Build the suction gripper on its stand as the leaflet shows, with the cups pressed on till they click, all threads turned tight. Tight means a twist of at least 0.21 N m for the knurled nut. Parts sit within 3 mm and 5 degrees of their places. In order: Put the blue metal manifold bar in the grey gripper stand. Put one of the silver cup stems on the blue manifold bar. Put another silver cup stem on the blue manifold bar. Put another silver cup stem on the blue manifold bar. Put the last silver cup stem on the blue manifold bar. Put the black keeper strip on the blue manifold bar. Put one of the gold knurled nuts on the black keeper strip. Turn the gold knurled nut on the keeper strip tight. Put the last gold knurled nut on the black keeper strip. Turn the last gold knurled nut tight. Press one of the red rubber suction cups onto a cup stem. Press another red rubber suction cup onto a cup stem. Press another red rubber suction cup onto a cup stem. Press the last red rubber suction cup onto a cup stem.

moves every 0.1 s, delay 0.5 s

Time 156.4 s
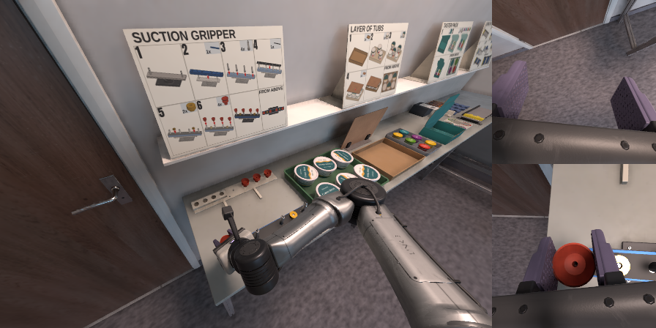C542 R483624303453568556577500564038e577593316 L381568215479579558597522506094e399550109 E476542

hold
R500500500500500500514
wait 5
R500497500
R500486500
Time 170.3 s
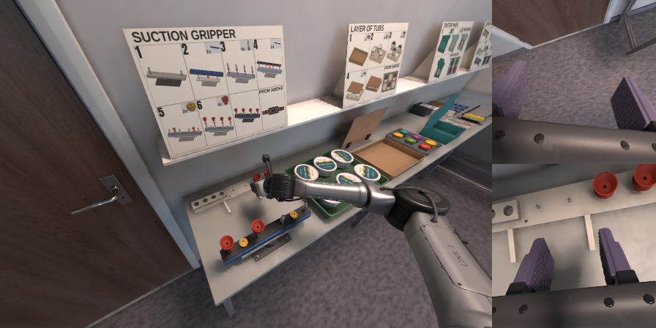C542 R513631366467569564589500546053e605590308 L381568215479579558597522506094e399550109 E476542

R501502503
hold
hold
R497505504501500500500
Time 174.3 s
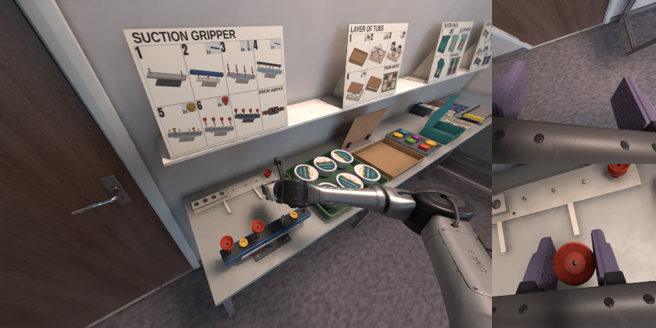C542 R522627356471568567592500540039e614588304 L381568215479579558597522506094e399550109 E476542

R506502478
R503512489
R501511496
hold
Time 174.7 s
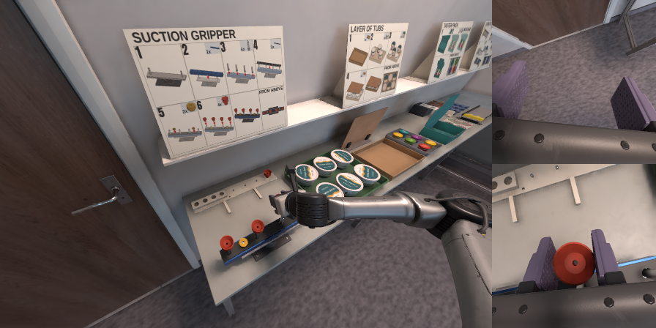C542 R528619336472568568592500538039e621585299 L381568215479579558597522506094e399550109 E476542

hold
hold
hold
R500501501
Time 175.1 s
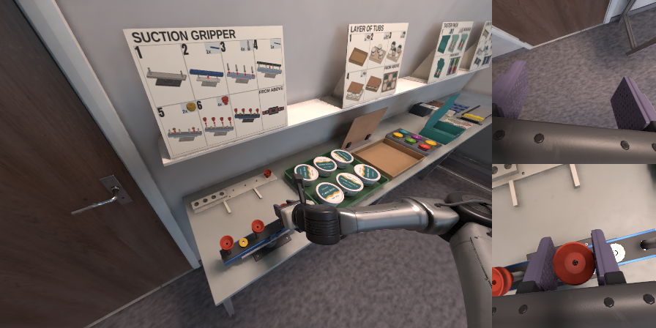C542 R530620328473569567593500537039e624584297 L381568215479579558597522506094e399550109 E476542

R500502502
R500504501
R499505500
R500505500
R500505500
R500505500
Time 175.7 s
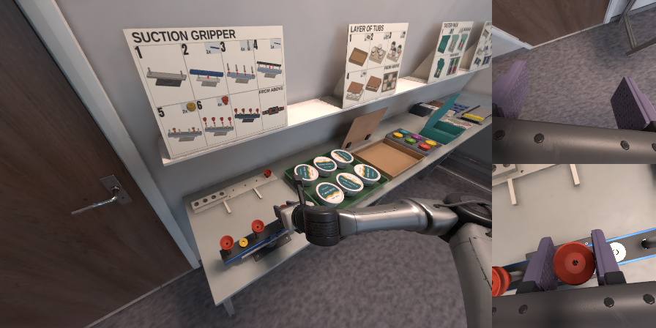C542 R530621328473569567593500537039e624585297 L381568215479579558597522506094e399550109 E476542

R500505500
R500507500
R500509499
R500500499500500500500
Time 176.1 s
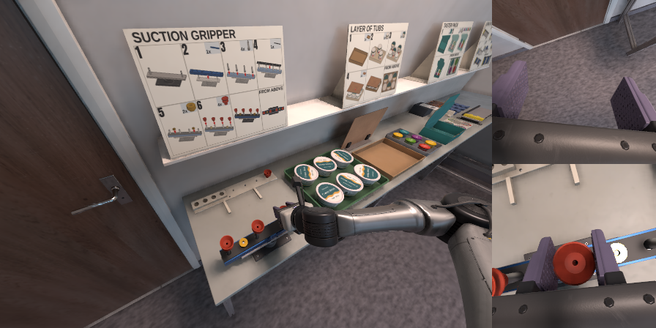C542 R530622328473569567593500537039e624586297 L381568215479579558597522506094e399550109 E476542

hold
hold
hold
hold
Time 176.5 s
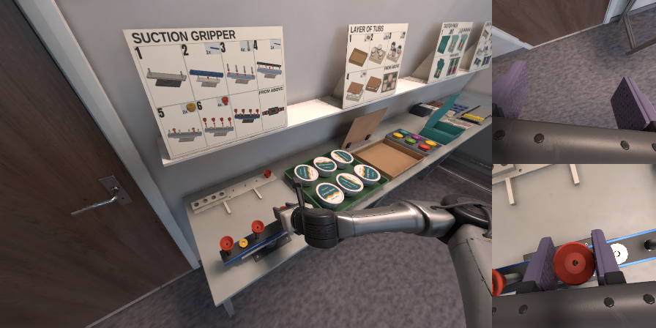C542 R530623329472568568593500538039e624586297 L381568215479579558597522506094e399550108 E476542

hold
hold
R500500500499500499500
R500499500
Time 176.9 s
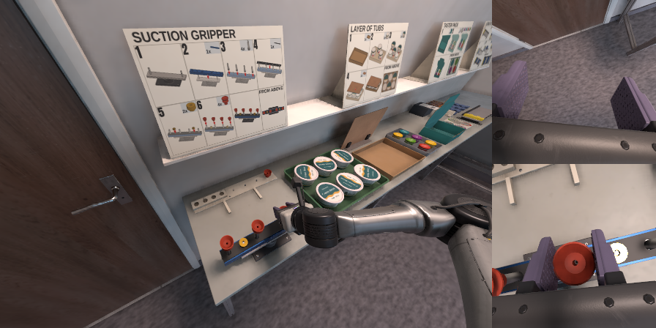C542 R530623328472568568593500538039e624586297 L381568215479579558597522506094e399550109 E476542

R500499500500500500500
R500499500
hold
hold
hold
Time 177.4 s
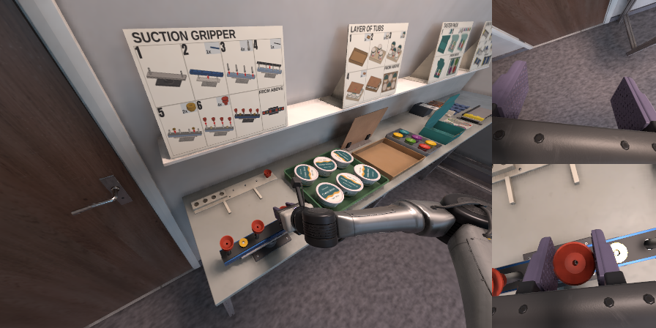C542 R530623328473569567593500538039e624586297 L381568215479579558597522506094e399550109 E476542

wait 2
R499501500
R499503500
R500505500
R500506499
R500508499
R500510499
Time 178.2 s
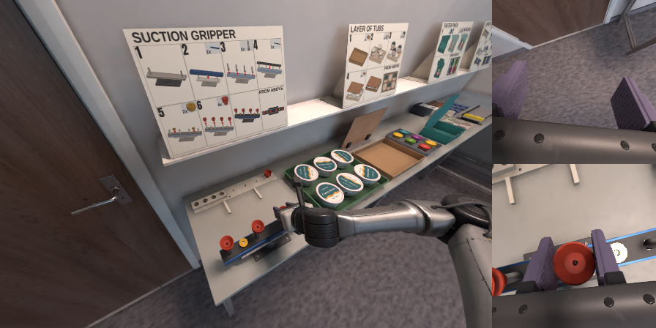C542 R530622328473568568593500538039e624586297 L381568215479579558597522506094e399550109 E476542

R500513499
R500500499499500500500
hold
hold
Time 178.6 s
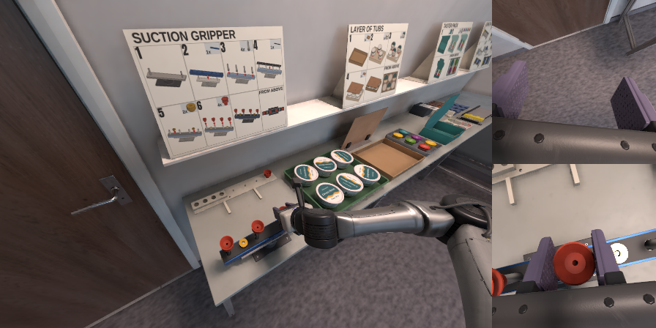C542 R530623328472568568593500538039e624587297 L381568215479579558597522506094e399550109 E476542

hold
hold
hold
R500498500500500500500
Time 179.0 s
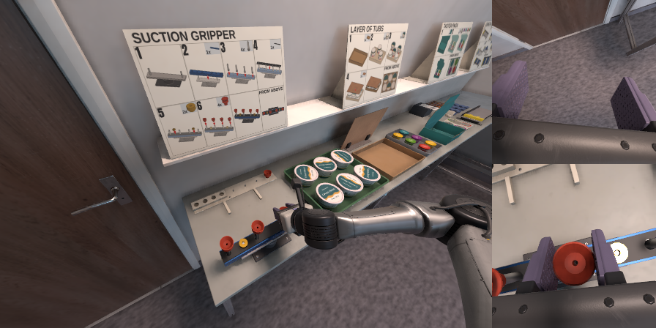C542 R530623328472568568593500538039e624587297 L381568215479579558597522506094e399550109 E476542

hold
hold
R500497500
hold
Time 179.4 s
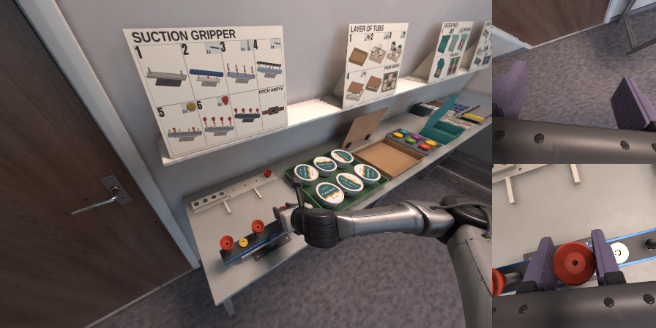C542 R530623328472568568593500538039e624587297 L381568215479579558597522506094e399550109 E476542

hold
R500500501
hold
hold
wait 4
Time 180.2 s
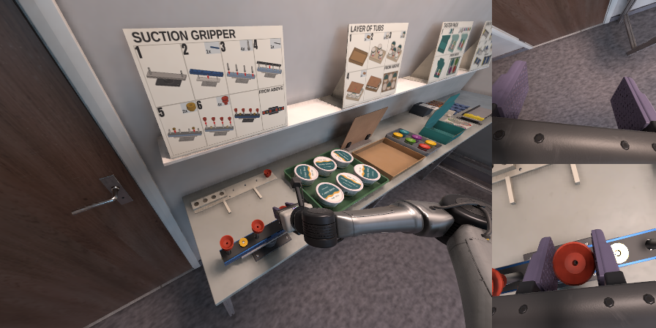C542 R530623329472568568593500538039e624587297 L381568215479579558597522506094e399550109 E476542

hold
R500500500500500500514
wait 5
R500497500
R500486500
R500475500
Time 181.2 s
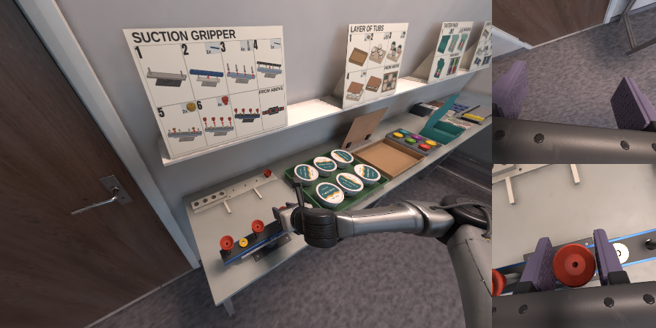C542 R530623329472568568593500538047e624587297 L381568215479579558597522506094e399550109 E476542

R500470503
R500473509
R500488520500501499500
R500504531500502500500
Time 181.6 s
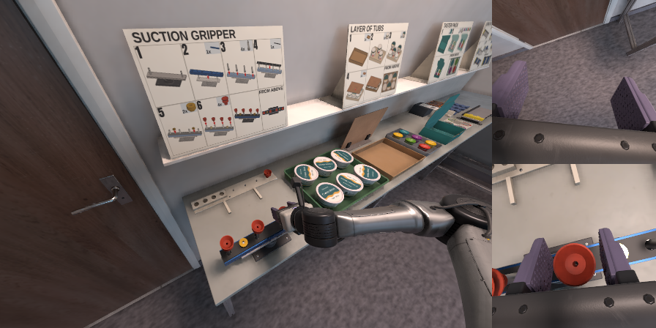C542 R530622328472568568593500538053e624587297 L381568215479579558597522506094e399550109 E476542

R500516541500502500500e494503504
R500521546
R500523548501502500500
R500524545
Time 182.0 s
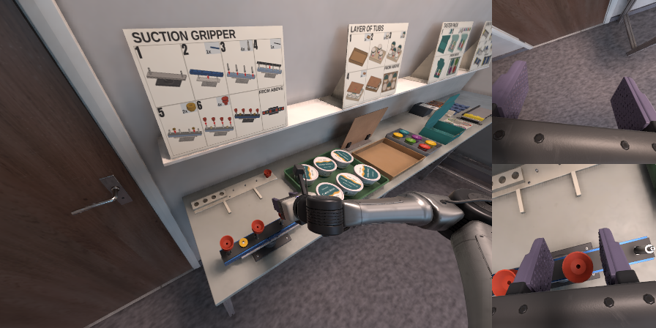C542 R530611331472568568593500538053e624583297 L381568215479579558597522506094e399550109 E476542

R500519536
R500515529500501500500
R500515529500502500500
R500517534e486505508
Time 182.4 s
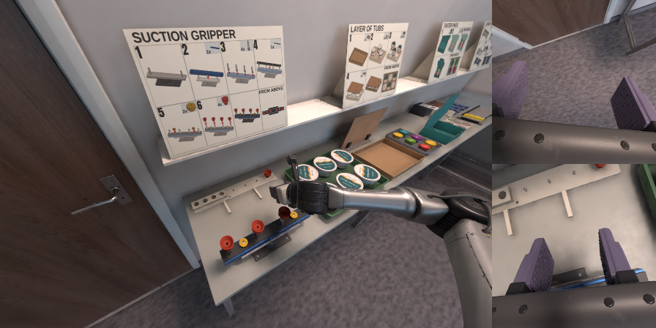C542 R530618348474569568594500535053e622584299 L381568215479579558597522506094e399550109 E476542

R500520541501502501500e484505509
R500522546
R500524548501502500500
R500522545
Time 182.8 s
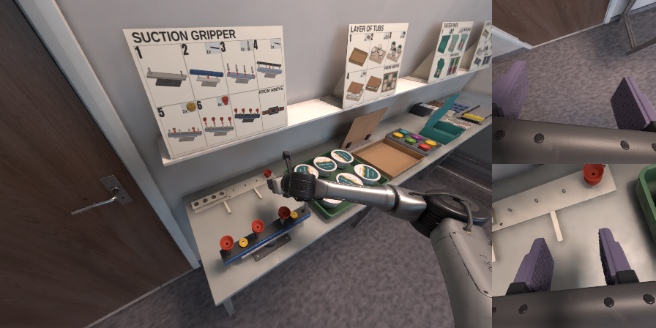C542 R530625363476569569594500533053e617587302 L381568215479579558597522506094e399550109 E476542

R499518536501501500500
R500512524
R500506512500501500500
hold
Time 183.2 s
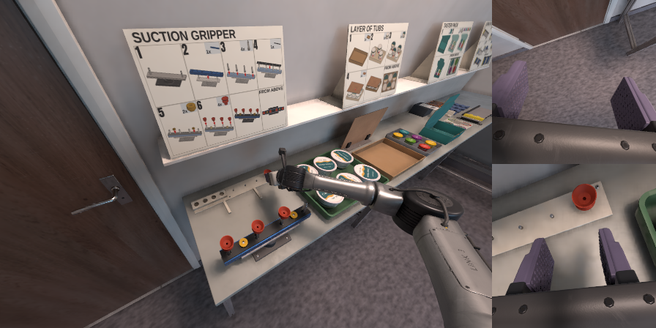C542 R530634381477568570595500531053e610590306 L381568215479579558597522506094e399550109 E476542

hold
R500501501
R499505505
R497511509501500500500
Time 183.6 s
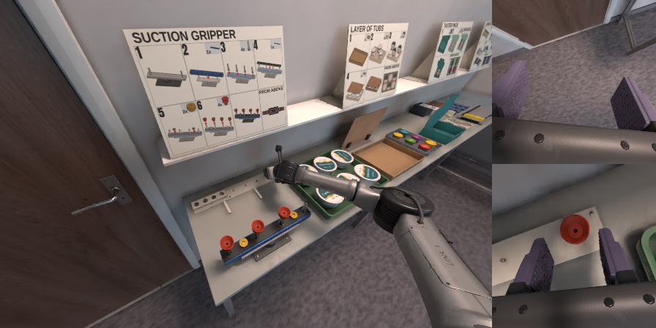C542 R530641395478567571596500529053e601594309 L381568215479579558597522506094e399550109 E476542

R495517514
R494521517
R495520516e479507505
R496515512500500500460e483504504
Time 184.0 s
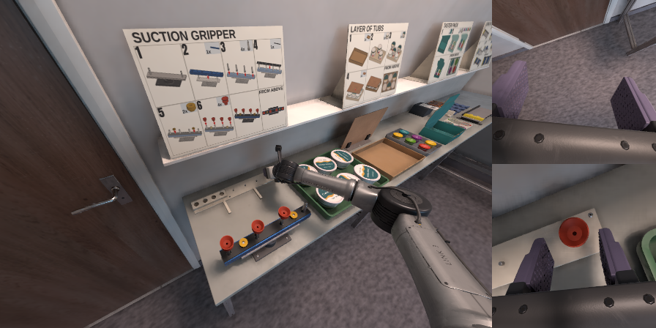C542 R529641395479568571596500529053e600595310 L381568215479579558597522506094e399550109 E476542

R497508508500500500460
R499505504500500500460
hold
R500500500500500500460
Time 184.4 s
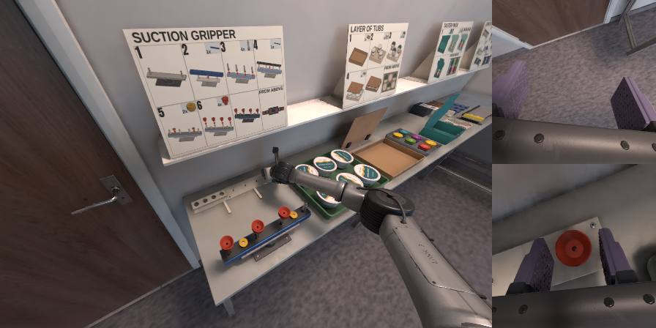C542 R528649402479567571596500529053e594598311 L381568215479579558597522506094e399550109 E476542

R500499500500500500460
R500500500500500500490
R500500500500500500490
R500501500500500500490
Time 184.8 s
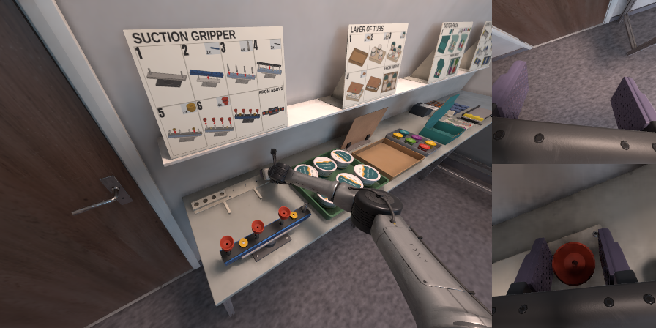C542 R527653404479567571596500529047e588599312 L381568215479579558597522506094e399550109 E476542

R500501500500500500490
R500501500500500500490
R500501500500500500490
R500501500500500500490
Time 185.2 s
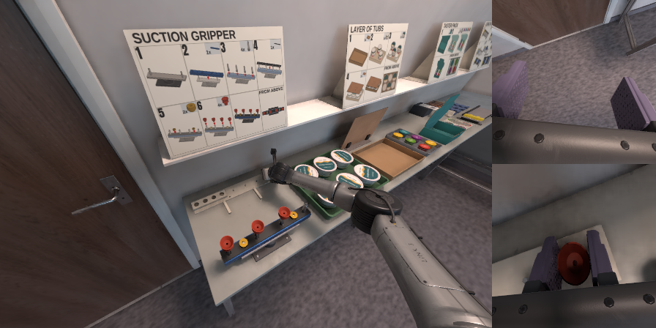C542 R526652404479567571596500529029e588599312 L381568215479579558597522506094e399550109 E476542

R500501500500500500490
R500501500500500500490
R500501500500500500490
hold
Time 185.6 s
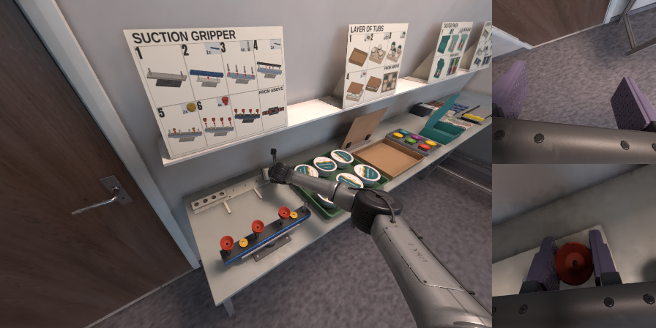C542 R526652404479567571596500529035e588599312 L381568215479579558597522506094e399550109 E476542

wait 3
R500490500
R501479498
R505474490
R510478479500501500500
R515479467
R517479458500501500500e541488486
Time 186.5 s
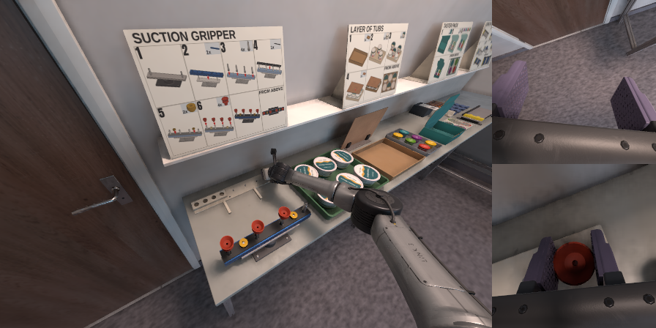C542 R526652404479567571596500529038e588599312 L381568215479579558597522506094e399550109 E476542

R519478454500501500500e541486484
R519478454e539486482
R517481460499501500500
R514485466
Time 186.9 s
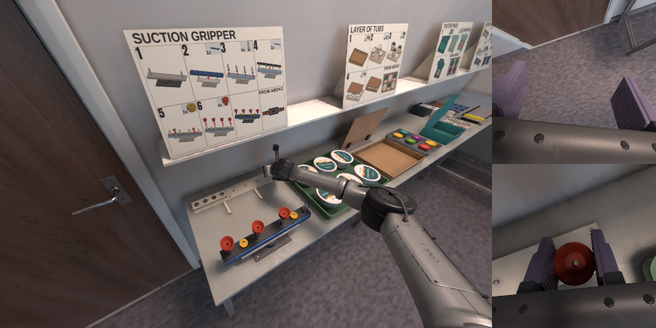C542 R528643400479567571596500528038e596596311 L381568215479579558597522506094e399550109 E476542

R512487472500501500500
R512487473
R514485466500501500500
R517481459
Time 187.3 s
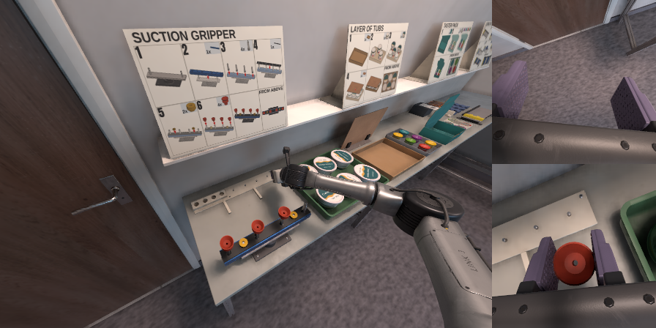C542 R536634382480567572596500527038e613590304 L381568215479579558597522506094e399550109 E476542

R519479454499501500500
R520480455499501500500
R517484460500501500500
R514490468500501500500
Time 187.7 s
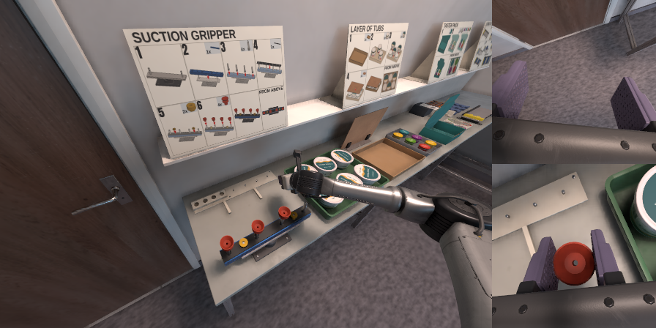C542 R542628369481567572597500526038e623587298 L381568215479579558597522506094e399550109 E476542

R508502480
R504511491
R501510497
R500504499
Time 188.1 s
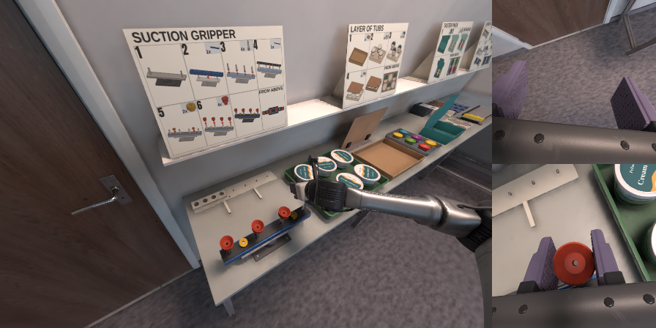C542 R549619350482567572597500524038e634582288 L381568215479579558597522506094e399550109 E476542

hold
hold
hold
R500501501
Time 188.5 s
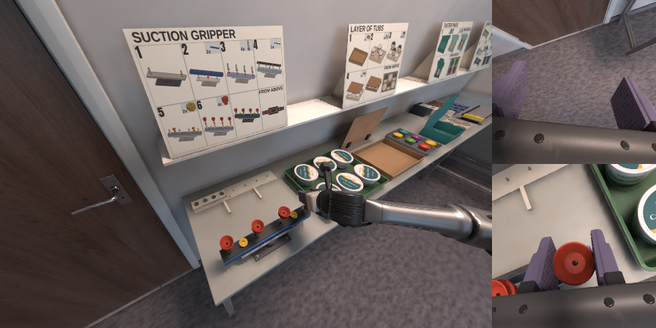C542 R553619341483567572597500523038e639581283 L381568215479579558597522506094e399550109 E476542

R500502501
R500504500
R500505500
R500506500
R500505500
R500505500
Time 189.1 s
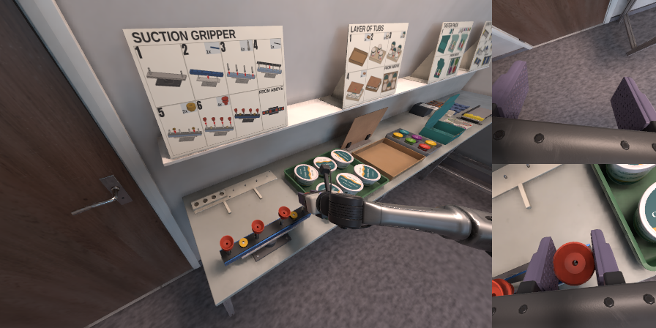C542 R553620341483567572597500523038e639581282 L381568215479579558597522506094e399550109 E476542

R500505500
R500507500
R500509500
R500512499e498500502
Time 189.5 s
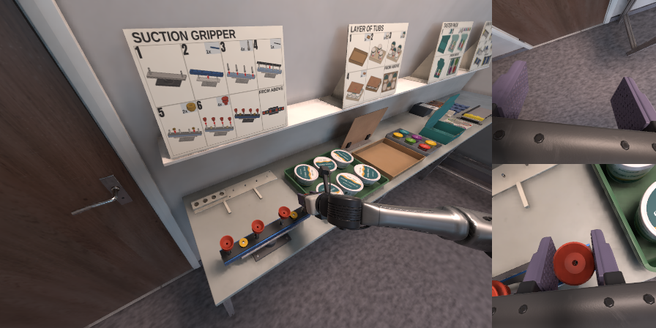C542 R553622341483567572597500523038e639582283 L381568215479579558597522506094e399550109 E476542

R500501499
hold
hold
R500499500
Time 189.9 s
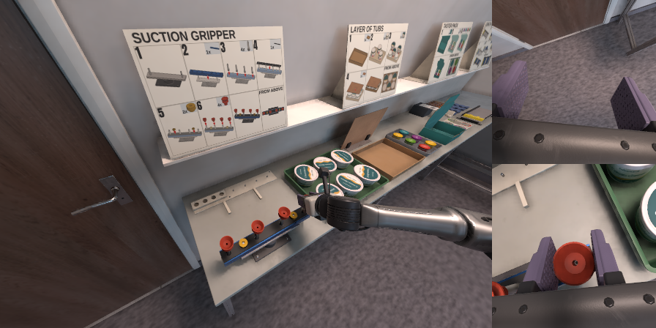C542 R553623341483566573597500523038e639582282 L381568215479579558597522506094e399550108 E476542

hold
hold
R500499500
R500498500
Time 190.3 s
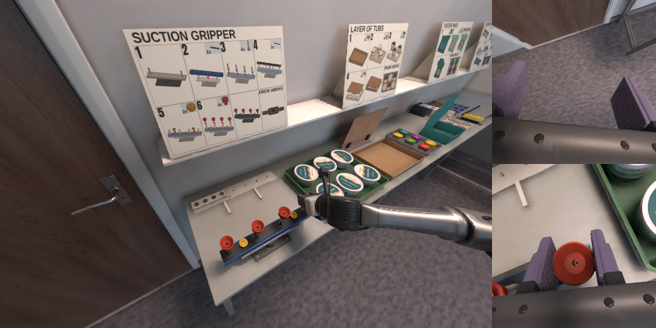C542 R553623341483567572597500523038e639581283 L381568215479579558597522506094e399550109 E476542

hold
hold
hold
R500500500
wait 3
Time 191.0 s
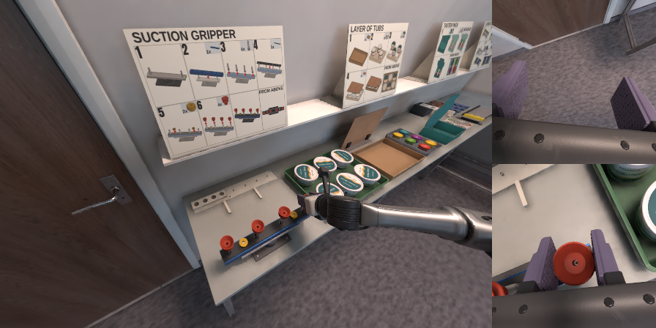C542 R553623341483567572597500523038e639581283 L381568215479579558597522506094e399550109 E476542

hold
hold
hold
hold
R500500500500500500515
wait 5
R500497500
R500486500
R501475500500500500508
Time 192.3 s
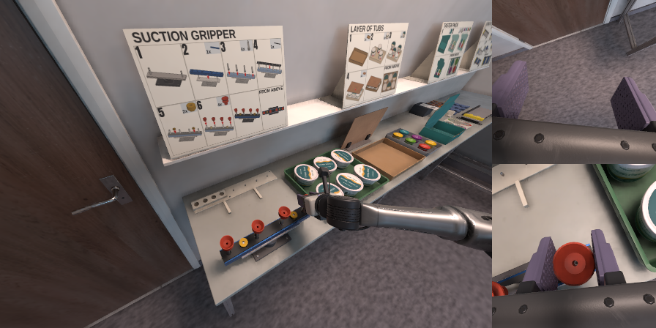C542 R553623341483567572597500523043e639581283 L381568215479579558597522506094e399550109 E476542

R504468502500501500500
R511468506
R522477513501502500500
R533489519501502500500
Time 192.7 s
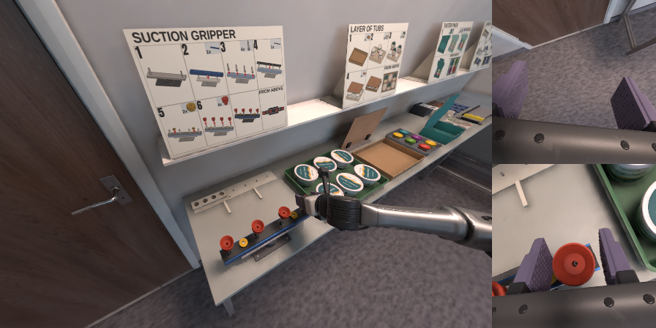C542 R553623341483567572597500523053e639581283 L381568215479579558597522506094e399550109 E476542

R537497521501502500500
R535499520501502500500
R529500517501502500500
R527500515501502501500
